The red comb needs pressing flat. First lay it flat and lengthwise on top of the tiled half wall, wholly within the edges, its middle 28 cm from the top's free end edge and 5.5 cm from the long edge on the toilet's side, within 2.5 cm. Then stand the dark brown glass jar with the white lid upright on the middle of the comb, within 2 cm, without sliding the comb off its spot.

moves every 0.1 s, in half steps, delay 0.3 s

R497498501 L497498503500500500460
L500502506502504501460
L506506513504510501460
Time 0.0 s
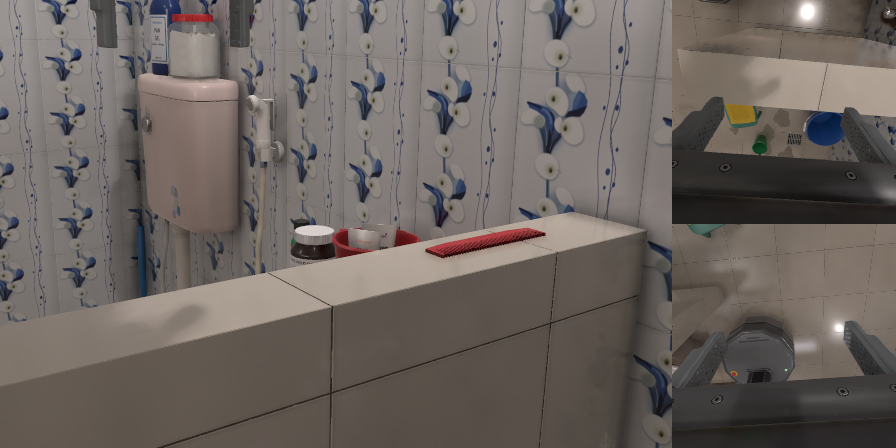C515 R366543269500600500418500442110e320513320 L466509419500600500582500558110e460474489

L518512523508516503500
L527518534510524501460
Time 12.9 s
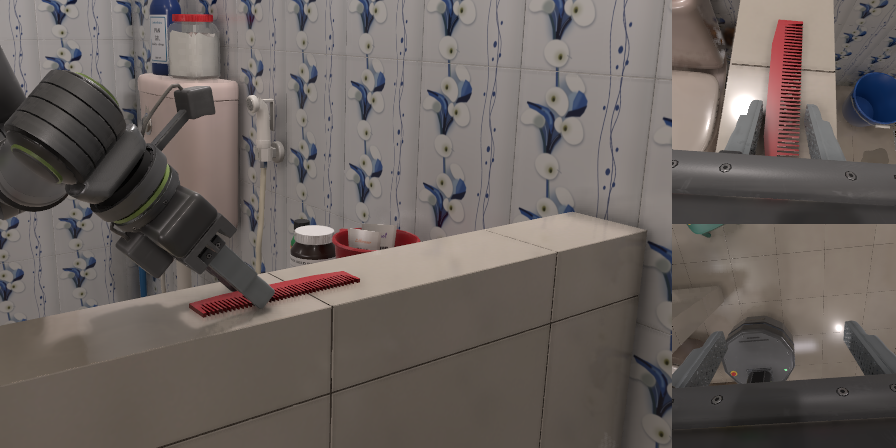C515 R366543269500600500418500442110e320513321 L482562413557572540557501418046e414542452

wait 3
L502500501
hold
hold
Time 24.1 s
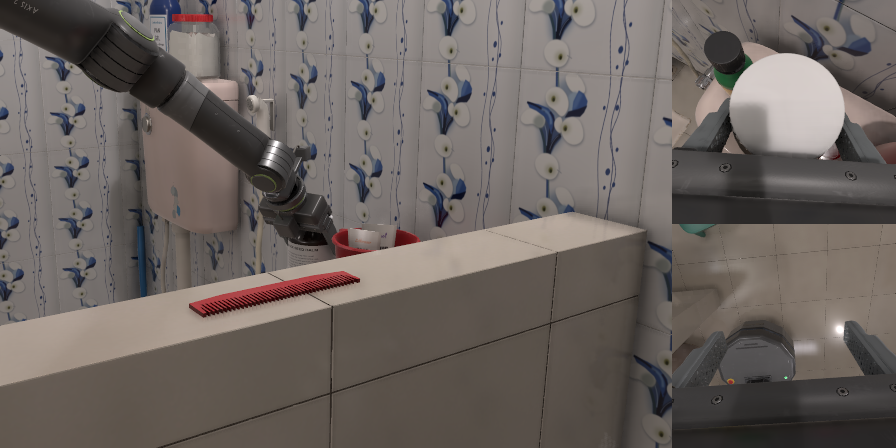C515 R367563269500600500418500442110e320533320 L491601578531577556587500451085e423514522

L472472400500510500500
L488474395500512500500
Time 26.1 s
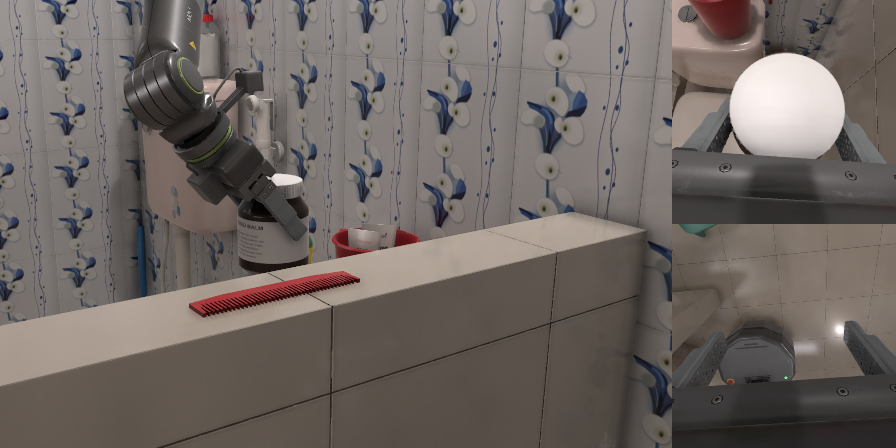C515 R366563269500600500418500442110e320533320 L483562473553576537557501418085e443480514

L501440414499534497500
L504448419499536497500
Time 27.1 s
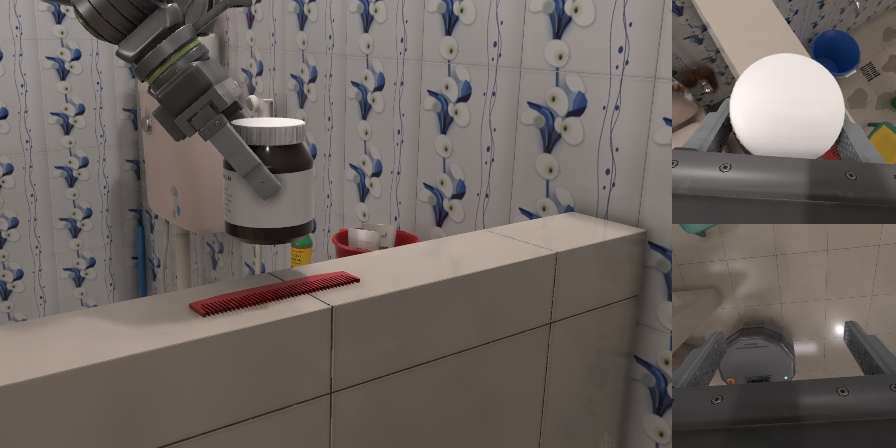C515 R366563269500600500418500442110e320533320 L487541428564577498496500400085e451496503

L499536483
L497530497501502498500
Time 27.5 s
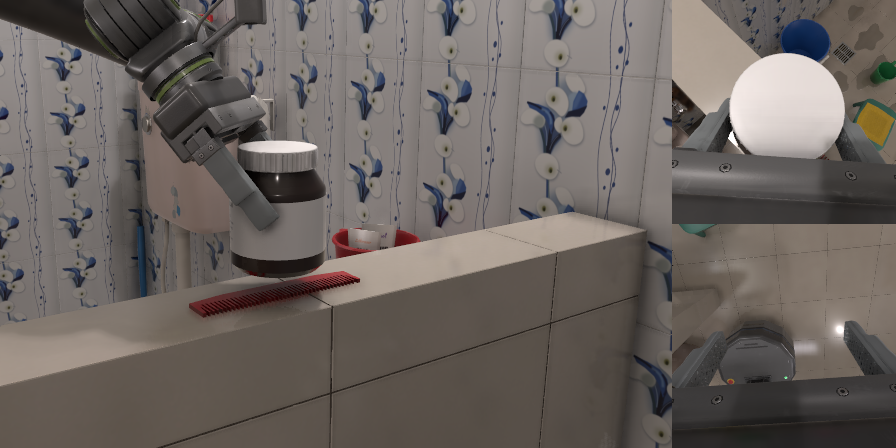C515 R366563269500600500418500442110e320533320 L489546416562577484475500403085e449512498

hold
hold
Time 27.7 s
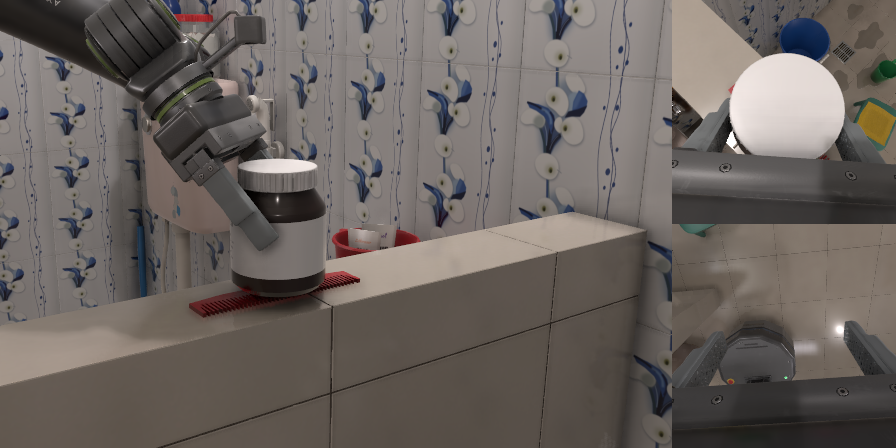C515 R366563269500600500418500442110e320533320 L489549416562576484475500403085e446519497

hold
L497496501500500500525
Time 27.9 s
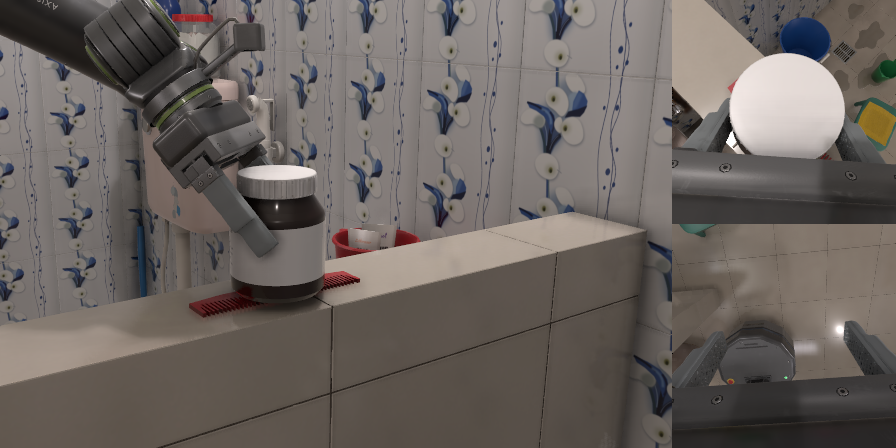C515 R366563269500600500418500442110e320533320 L489551416562576484475500403085e445521497

hold
hold
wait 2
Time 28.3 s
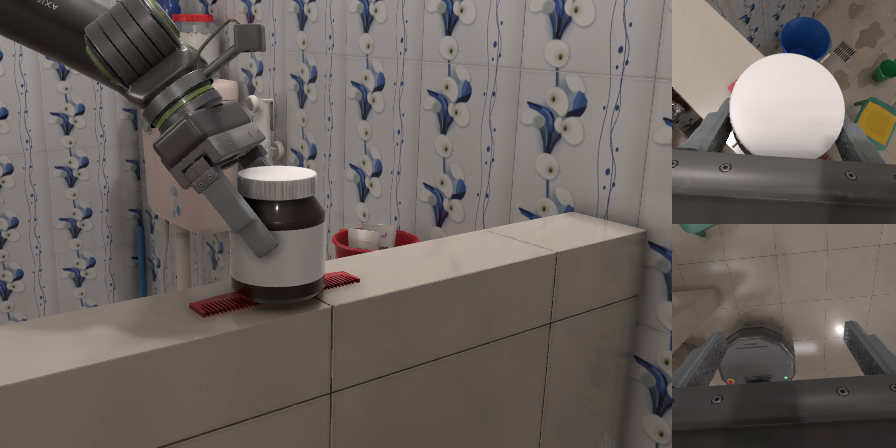C515 R366563269500600500418500442110e320533320 L489551416562577484475500403085e445521497

hold
L495492503
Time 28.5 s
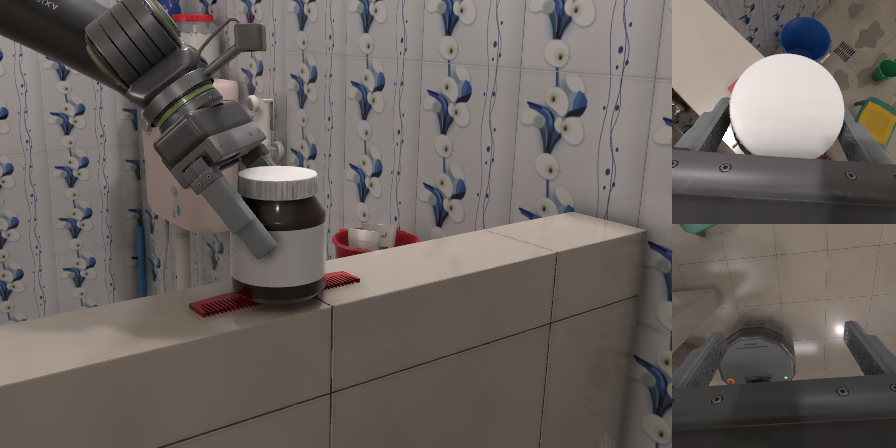C515 R366563269500600500418500442110e320533320 L489550416562577484475500403100e445521496

L488476504
L481456506
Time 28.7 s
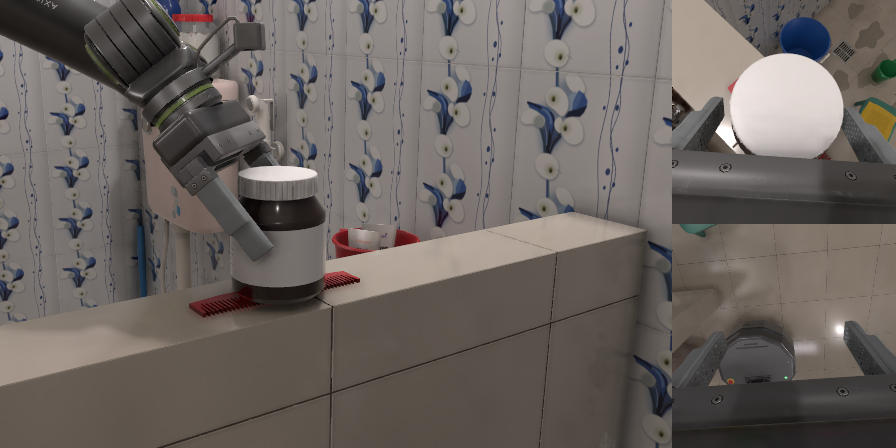C515 R366563269500600500418500442110e320533320 L489550416562576484475500403110e445521497

L475434506
L475418506
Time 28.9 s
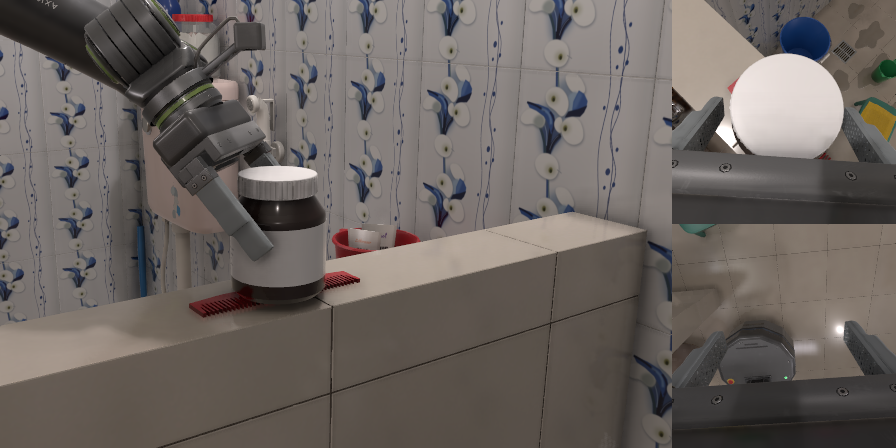C515 R366563269500600500418500442110e320533320 L489550416562577484475500403110e445520497

L487412502
L506416494
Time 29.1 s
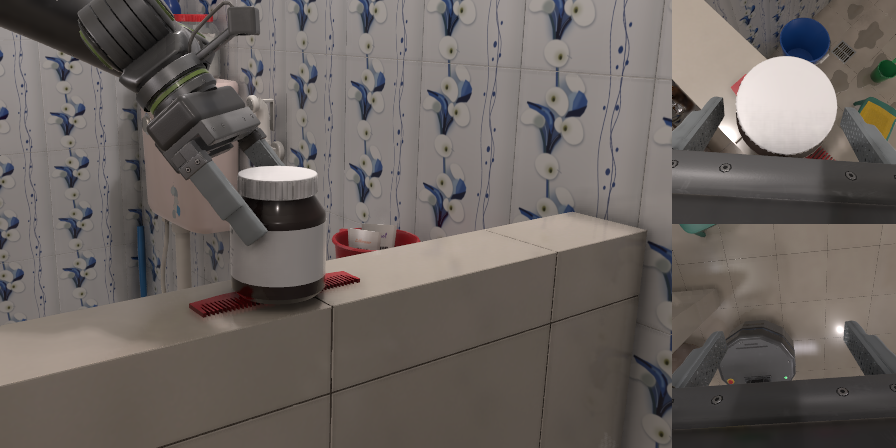C515 R366563269500600500418500442110e320533320 L487546417562577484475500403110e448514498

L530426485
L542440482498502499500
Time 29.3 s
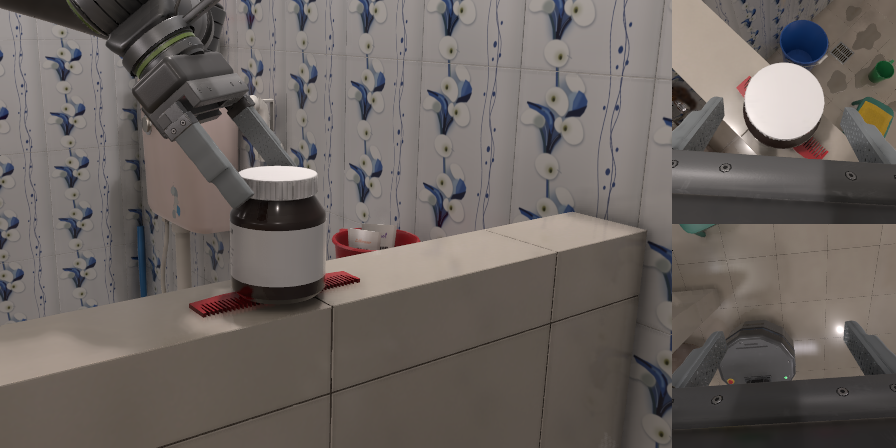C515 R366563269500600500418500442110e320533320 L485537417562576484475500403110e452502499

L534458486
L520472492
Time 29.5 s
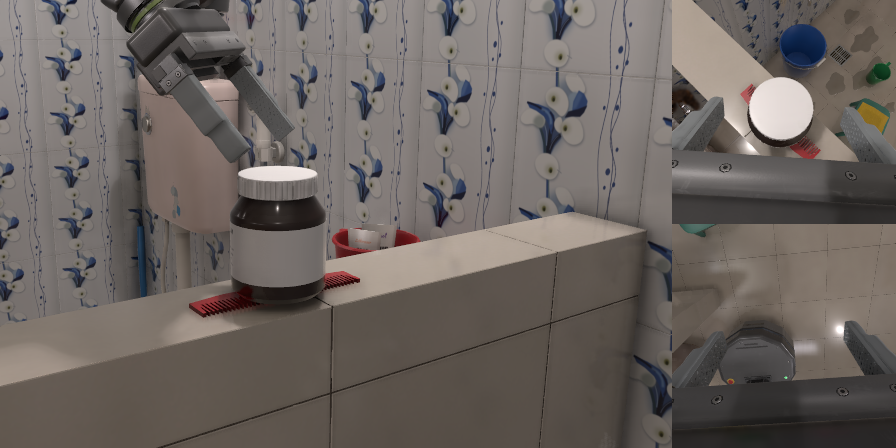C515 R366563269500600500418500442110e320533320 L485528416562576484475500403110e455488498

L507486498500500500500
hold
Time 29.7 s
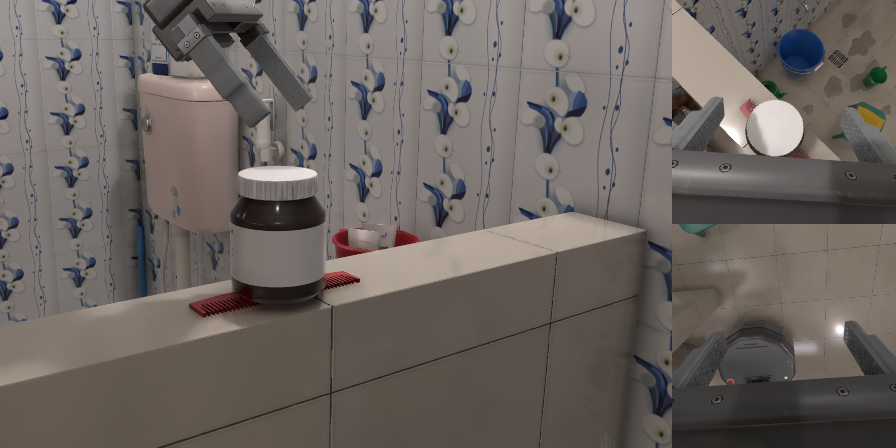C515 R366563269500600500418500443110e320533320 L490521414562576483475500403110e457484496

hold
hold
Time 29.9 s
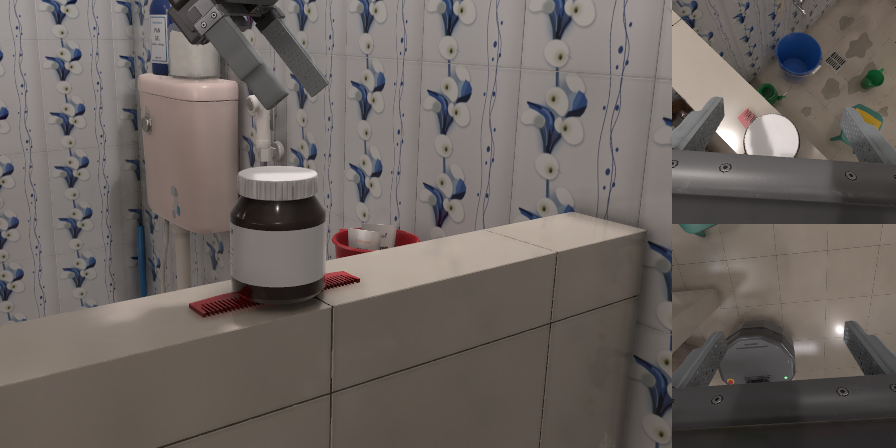C515 R366563269500600500418500442110e320533320 L493518412562576483474500403110e458484495

hold
L496498505
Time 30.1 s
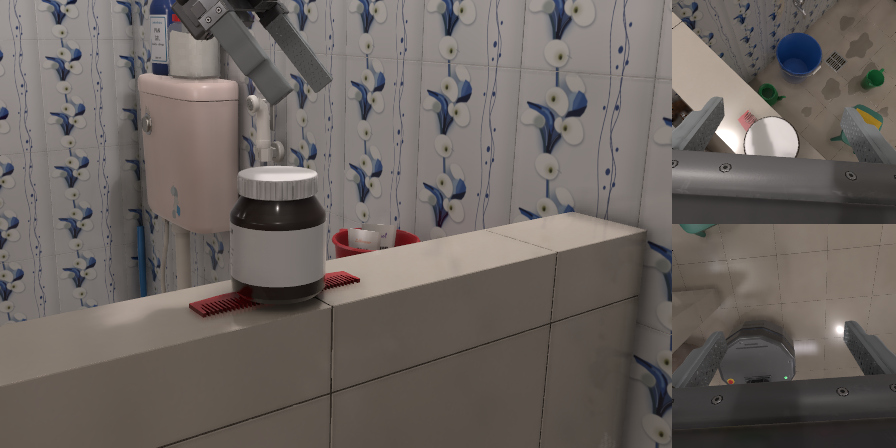C515 R366563269500600500418500442110e320533320 L494518412562577483474500403110e458485494

hold
hold
hold
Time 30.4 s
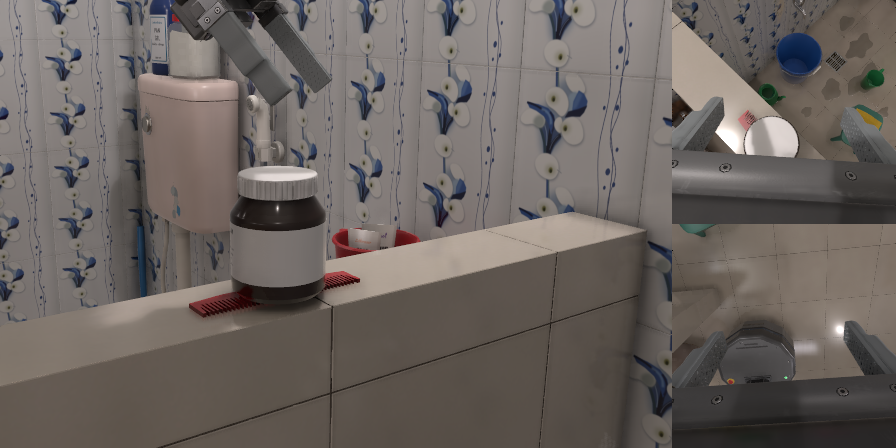C515 R366563269500600500418500442110e320533320 L493518412562577483474500403110e458485494

hold
hold
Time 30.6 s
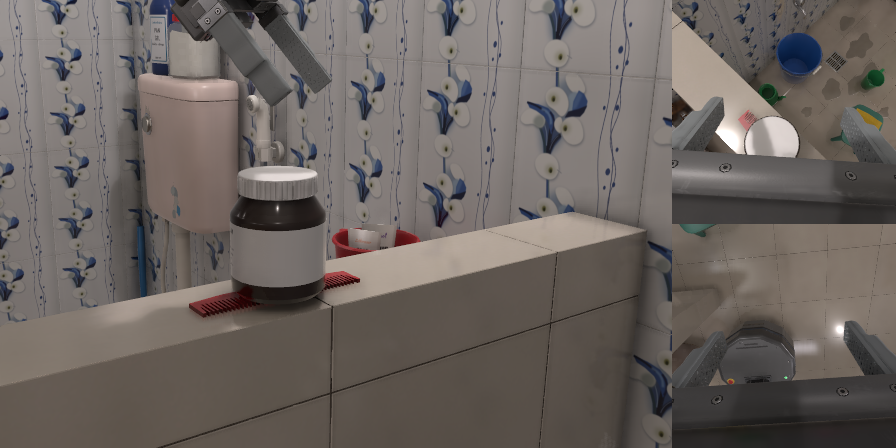C515 R366563269500600500418500442110e320533320 L493518413562577483474500403110e458484495

hold
hold
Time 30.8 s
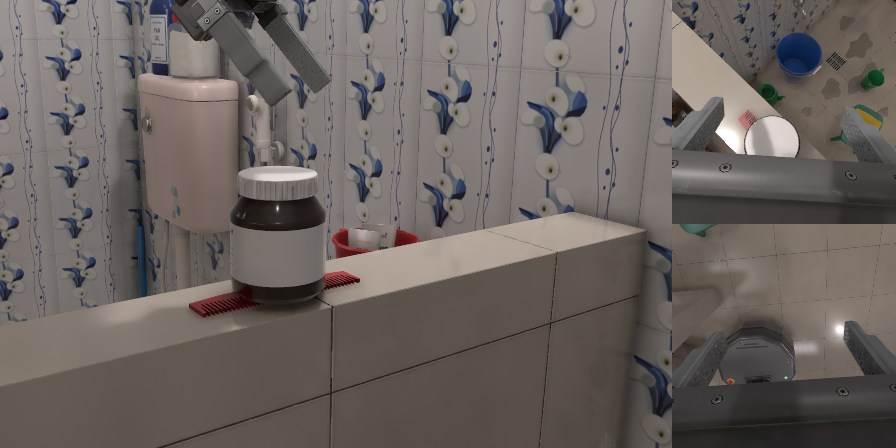C515 R366563269500600500418500442110e320533320 L493518413562577483474500403110e458484495

hold
hold
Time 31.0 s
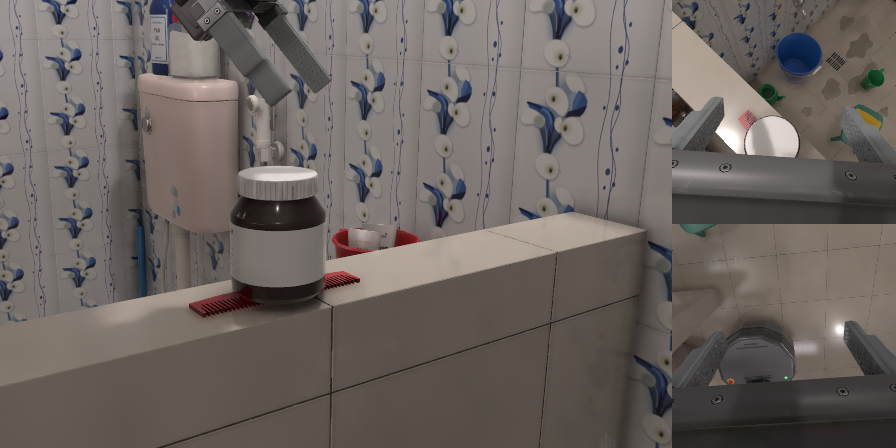C515 R366563269500600500418500442110e320533320 L493518413562577483474500403110e458484495

hold
hold
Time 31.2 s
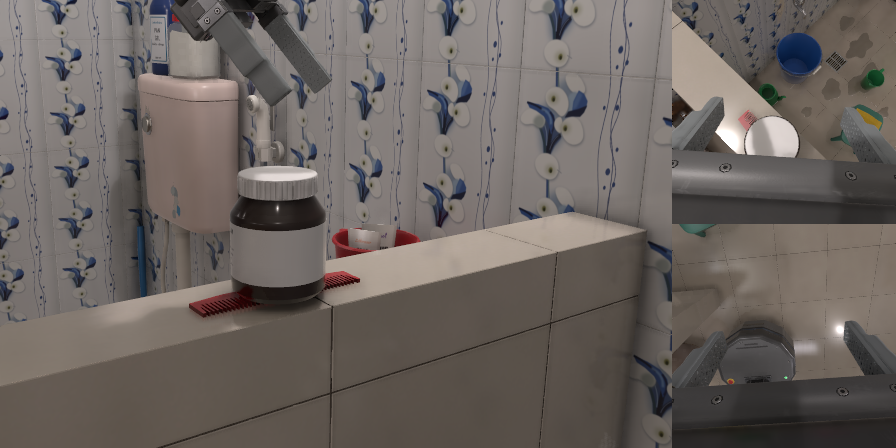C515 R366563269500600500418500442110e320533320 L493518413562577483474500403110e458484495

hold
hold
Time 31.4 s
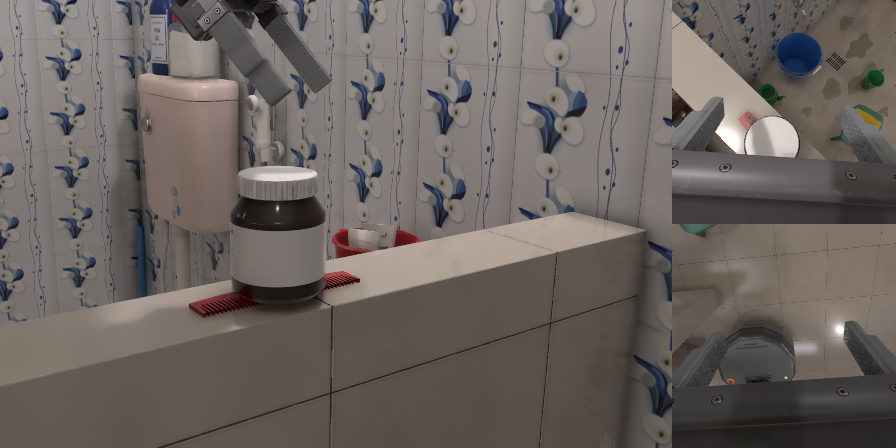C515 R366563269500600500418500442110e320533320 L493518413562577483474500403110e458484495

done
